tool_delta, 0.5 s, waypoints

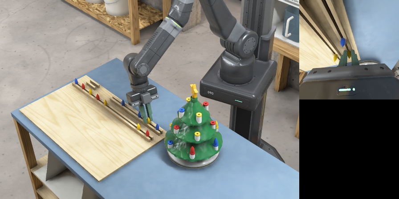R -64 1256 1443, 16 94 -31, 88 0 47, 12. Base. Camera 1298, -3 63 78, 100 4 0

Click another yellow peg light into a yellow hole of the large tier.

R464504444496500489488 B500500500
